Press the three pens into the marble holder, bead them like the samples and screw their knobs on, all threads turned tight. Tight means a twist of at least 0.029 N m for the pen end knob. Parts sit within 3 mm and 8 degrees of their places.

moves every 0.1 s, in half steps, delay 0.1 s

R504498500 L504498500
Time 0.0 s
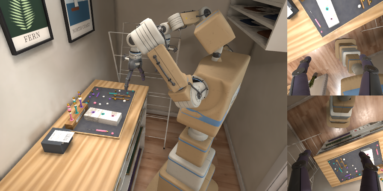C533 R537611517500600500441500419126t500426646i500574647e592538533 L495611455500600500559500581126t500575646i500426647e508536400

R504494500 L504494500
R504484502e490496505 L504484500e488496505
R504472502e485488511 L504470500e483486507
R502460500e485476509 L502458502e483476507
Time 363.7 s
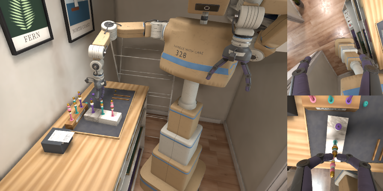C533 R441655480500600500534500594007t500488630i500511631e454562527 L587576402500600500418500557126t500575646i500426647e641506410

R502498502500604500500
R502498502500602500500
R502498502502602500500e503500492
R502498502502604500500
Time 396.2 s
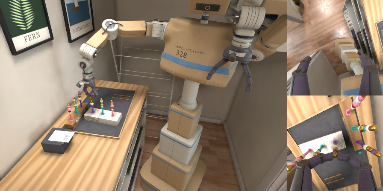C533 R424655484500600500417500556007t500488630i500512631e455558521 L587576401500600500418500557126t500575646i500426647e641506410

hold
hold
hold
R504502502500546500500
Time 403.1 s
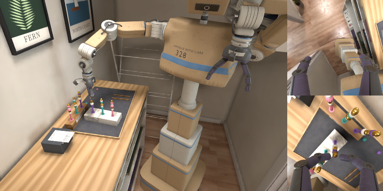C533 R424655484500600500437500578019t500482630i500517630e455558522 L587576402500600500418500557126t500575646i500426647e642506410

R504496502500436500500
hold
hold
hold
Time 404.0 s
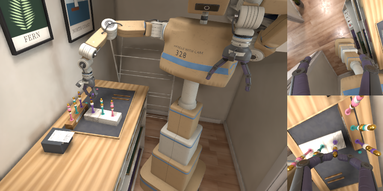C533 R424655484500600500418500557007t500487630i500512631e455557522 L587576402500600500418500557126t500575646i500426647e642506410

Rt500503500i500495500
Rt500503498i500493496
Rt500512491i500481486
Rt500520484i500471474
Rt500522482i500468470
Rt500523482i500467470
hold
Ri500466469
Rt500523481
hold
R502500502
R504506502
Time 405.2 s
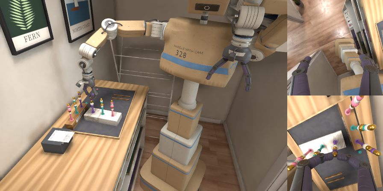C533 R424655484500600500418500557007t500488630i500511631e455557521 L587576402500600500418500557126t500575646i500426647e642506410

R504512502
R504518504
R504526504500498500500
R502528504
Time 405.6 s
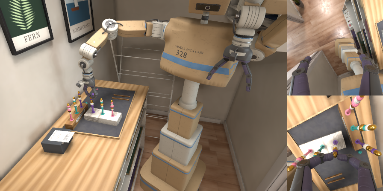C533 R424655484500600500418500557007t500489629i500513630e455558521 L588576402500600500418500557126t500575646i500426647e641506410

Rt500522483i500465471
R502520506
R502506506
R500500506
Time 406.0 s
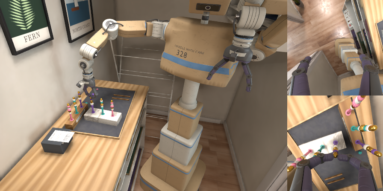C533 R424655484500600500418500557007t500489629i500513630e455558521 L588576401500600500418500557126t500575646i500426647e641507410

hold
R504502504
hold
hold
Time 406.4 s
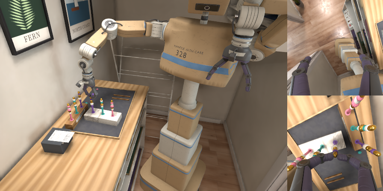C533 R424655484500600500418500557007t500488630i500512631e455557521 L588576401500600500418500557126t500575646i500426647e641506410

R504502502500546500500
R504502502500592500500
R502502504500610500500
R502502504500612500500
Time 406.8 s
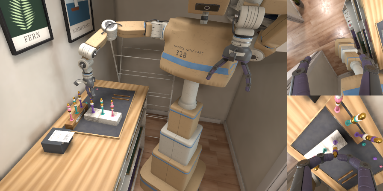C533 R424655484500600500459500591007t500488630i500512631e455560522 L587576402500600500418500557126t500575646i500426647e641506410

R504502502500608500500
R504502502500610500500
R504502504500610500500
R504502504500608500500
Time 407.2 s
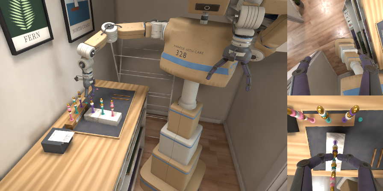C533 R424655484500600500539500592007t500488630i500512631e455563523 L587576402500600500418500557126t500575646i500426647e641506410

R504502502500610500500
R504502502500610498500e503510492
R502502504500610498500
R502502502500608500500e501504492
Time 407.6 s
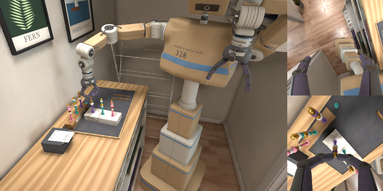C533 R424655484500600500594500534007t500488630i500512631e455565524 L587576402500600500418500557126t500575646i500426647e641506410

R504502502502608500500
R504502502502610500500e503504490
R504502504500610500500e500500496
R504502504500610500500
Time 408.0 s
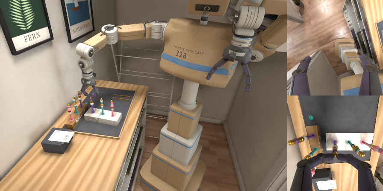C533 R424655484500600500589500454007t500488630i500512631e455565524 L588576402500600500418500557126t500575646i500426647e641507411

R502502502500610500500e503504492
R504502502500612500500
R504502502500610500500e501502492
R504502504500610500500
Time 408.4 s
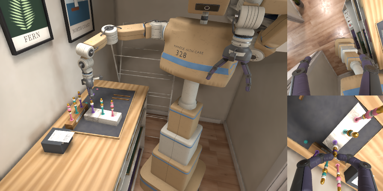C533 R424655484500600500527500404007t500488630i500512631e455565523 L587576402500600500418500557126t500575646i500426647e641506410

R504502502500612500500e501502492
R502502502500610500500
R502502502500610500500e501502490
R504502504500608500500
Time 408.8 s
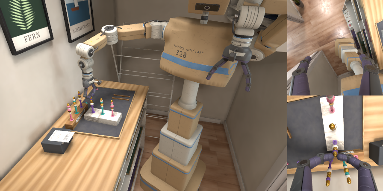C533 R424655484500600500447500415007t500488630i500512631e455565523 L587576402500600500418500557126t500575646i500426647e641506410

R504502502500608500500e504502494
R504502504500610500500
R504502502500612500500
R504502504500604500500
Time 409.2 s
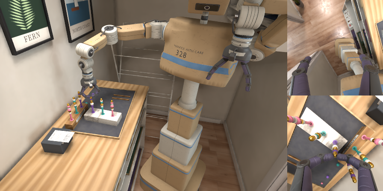C533 R424655484500600500402500481007t500488630i500512631e455567523 L587576401500600500418500557126t500575646i500426647e641506410

R504502504500566500500
hold
R504502502500504500500
hold
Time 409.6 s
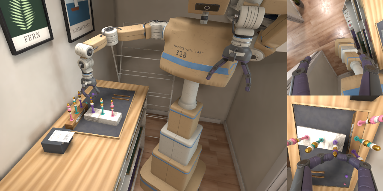C533 R424655484500600500400500510007t500488630i500512631e455568523 L587576402500600500418500557126t500575646i500426647e641506410

Rt500518487i500472479
R502500504t500507496i500489494
R502498504t500499500i500501500
Rt500497500i500503500
R504498502t500495500i500506500
Rt500494500i500506500
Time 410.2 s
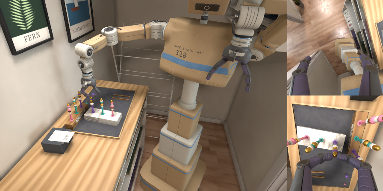C533 R424655484500600500400500510010t500486630i500513631e455568523 L587576401500600500418500557126t500575646i500426647e641506410

R506496502500494500500
R504496502500456500500e501488492
R504496502498414500500
R504494502498394500500
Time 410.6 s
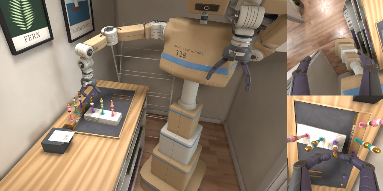C533 R424655484500600500401500486020t500481630i500518631e455566524 L587576402500600500418500557126t500575646i500426647e641507411

R504494502500394500500t500501500
R504496502500392502500
R504498502500390502500
R504496502500392500500
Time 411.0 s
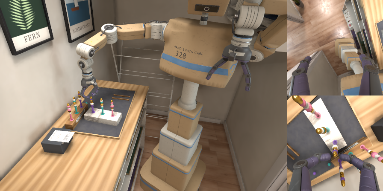C533 R424655484500600500442500418019t500482630i500518631e454563524 L587576402500600500418500557126t500575646i500426647e641507411

R506496502500392500500e503480488
R504496502500390500500
R504496502500392500500
R504498500500394500500
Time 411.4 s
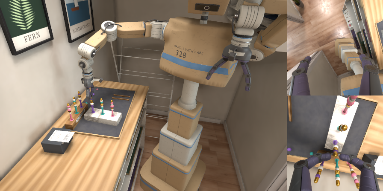C533 R424655484500600500521500402019t500482630i500518631e455560523 L587576402500600500418500557126t500575646i500426647e641506410

R504496500500392500500e501504490
R504496502500392500500
R504496504500390500500e502506494
R504494502498394500500
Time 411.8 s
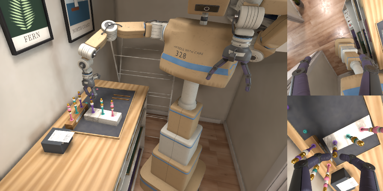C533 R424655484501600500586500449019t500482630i500518631e455559522 L587576402500600500418500557126t500575646i500426647e641507411

R504498502500392500500e501504492
R504496500500392502500 Le496500496
R502496502500392502500e499504492
R504496502500394500500
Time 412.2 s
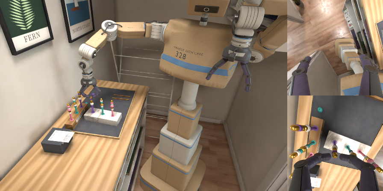C533 R424654484500600500596500528019t500482630i500518631e455559522 L587576402500600500418500557126t500575646i500426647e641506410

R504500504500390500500e502510496
R502494500498392500500
R504496502500394500500e501506492
R504496500500392500500
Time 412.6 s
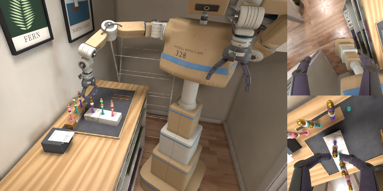C533 R424655484500600500544500590019t500482630i500518631e455560522 L587576402500600500418500557126t500575646i500426647e642506410

R504498502500390500500e501504492
R504494502498390500500
R504496504498390500500e502502498
R504494502500392502500
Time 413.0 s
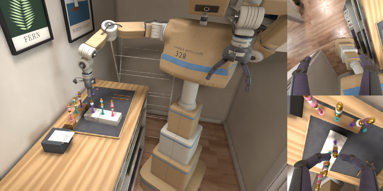C533 R424655484501600500464501593019t500482630i500518631e455559523 L587576402500600500418500557126t500575646i500426647e642506411

R504498502500400502500
R504498500500438500500
R504496500500480500500
hold
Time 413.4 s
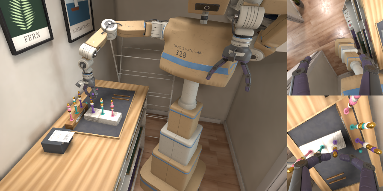C533 R424655484500600500418500558019t500482630i500518631e455558522 L587576401500600500418500557126t500575646i500426647e642506410

hold
Rt500505500i500494500
hold
hold
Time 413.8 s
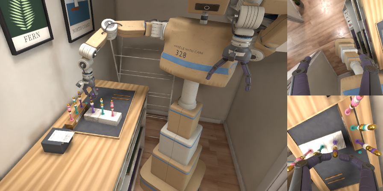C533 R424655484500600500418500558012t500486630i500514631e455558522 L587576402500600500418500557126t500575646i500426647e642506410

Rt500503500i500494499
Rt500503500i500494500
Rt500503500i500499500
Rt500503497i500493495
Rt500512491i500480485
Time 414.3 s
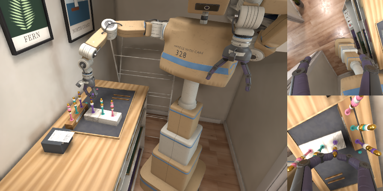C533 R424655484500600500418500558007t500488631i500511632e455558522 L587576402500600500418500557126t500575646i500426647e642506410

Rt500519484i500470473
Rt500522482i500468470
Rt500523482i500466470
hold
Ri500466469
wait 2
R502498502
R502500502
R504508502
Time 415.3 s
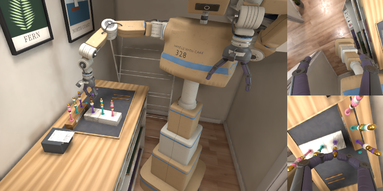C533 R424655484500600500418500558006t500488631i500511632e455558522 L587576402500600500418500557126t500575646i500426647e642506410

R504514502
R504522504
R502526504
R502526504
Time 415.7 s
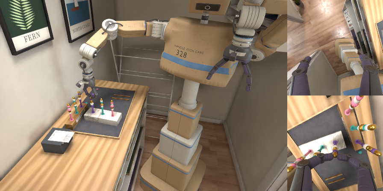C533 R424655484499600499419500558007t500488629i500512630e455558521 L588576402500600500418500557126t500575646i500426647e641506410

hold
R502512506t500522484i500465472
R502500506
R502500504
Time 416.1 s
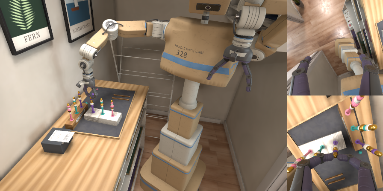C533 R424655484500600500418500558007t500489629i500512630e455558521 L588576401500600500418500557126t500575646i500426647e641506410

hold
Rt500522482i500466470
hold
R504502504500506500500
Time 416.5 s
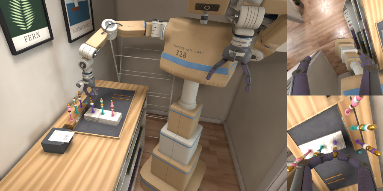C533 R424655484500600500418500558007t500488630i500512631e455558522 L587576402500600500418500557126t500575646i500426647e641506410

R502502502500544500500
R502502502500586500500
R504502504500606500500
R504502504500612500500
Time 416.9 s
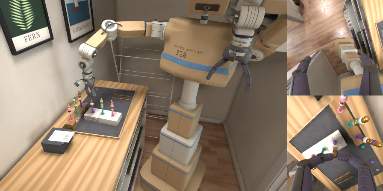C533 R424655484500600500450500587007t500488630i500512631e455560523 L587576401500600500418500557126t500575646i500426647e641506410

R504502502500608500500
R504502502500610500500
R504502504500608500500
R504502504500610500500
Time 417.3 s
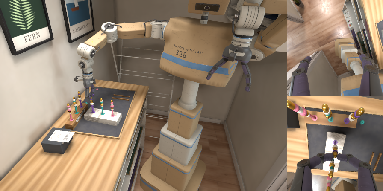C533 R424655484500600500530500595007t500488630i500512631e455564524 L587576402500600500418500557126t500575646i500426647e641506410

R502502502500610498500
R504500502500612498500e501508490
R504500502502610500500
R504500502502610500500e503502488
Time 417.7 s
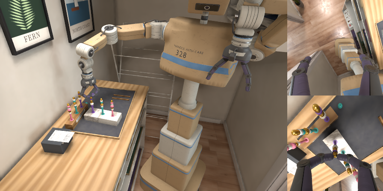C533 R424655484500600500591500542007t500488630i500512631e455566523 L587576402500600500418500557126t500575646i500426647e641506410

R504500502500608500500
R504500502500612500500e502504494
R504500504500610500500e499500492
R504500502500612500500
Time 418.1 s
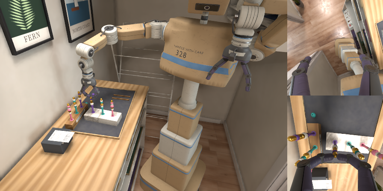C533 R424655484500600500593500462007t500488630i500512631e455565524 L587576402500600500418500557126t500575646i500426647e641506410

R502500502500610500500e501502490
R504500502500610500500
R504500502500608500500e501502492
R502500502500610500500
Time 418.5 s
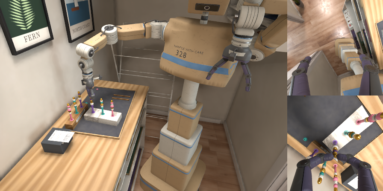C533 R424655484500600500535500406007t500488630i500512631e455565523 L587576402500600500418500557126t500575646i500426647e641506410

R502500502500608500500e501502490
R504500502500610500500
R504500502500610500500e504500494
R504500504500610500500
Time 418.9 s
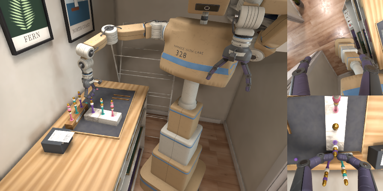C533 R424655484500600500455500411007t500488630i500512631e455566523 L587576402500600500418500557126t500575646i500426647e641506410

R504500502500608500500e504502496
R504500502500610500500
R502500502500610500500
R504500504500604500500
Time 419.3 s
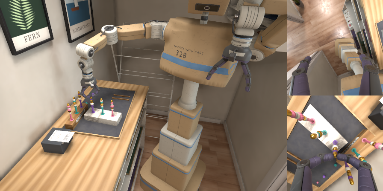C533 R424655484500600500404500472006t500488630i500512631e455567523 L587576402500600500418500557126t500575646i500426647e641506410

R504500504500564500500
R502500502500524502500
R504500502
R504500502500500500500
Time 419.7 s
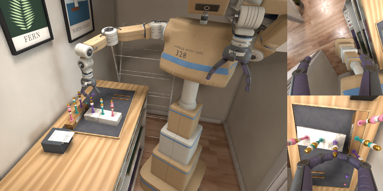C533 R424655484500600500401500511006t500488630i500512631e455568524 L587576402500600500418500557126t500575646i500426647e641506410

hold
hold
R504498504t500518487i500472479e500494494
R504496504t500507496i500489494
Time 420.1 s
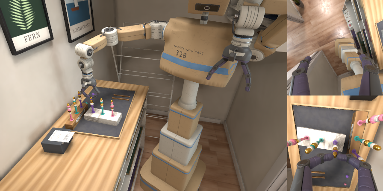C533 R424655484500600500401500511007t500488630i500512631e455568523 L587576402500600500418500557126t500575646i500426647e641506410

Rt500499500i500501500
R502496502t500497500i500503500
Rt500495500i500506500
R504496502500492500500t500494500i500507500
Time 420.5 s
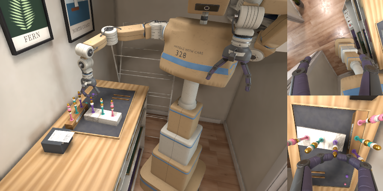C533 R424655484500600500401500511010t500486630i500513631e455567524 L587576402500600500418500557126t500575646i500426647e641506410

R506496502500454500500i500504500
R504496500500414500500
R504496500498396500500
R504496502498392500500
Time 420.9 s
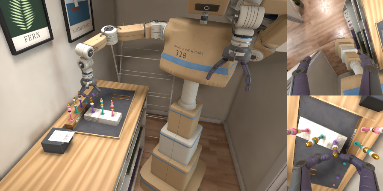C533 R424655484501600500406501467019t500481630i500518631e455566523 L587576402500600500418500557126t500575646i500426647e642506410

R504496502500392502500t500501500
R504496502500392502500e501482490
R504496502500392500500
R504496502500392500500
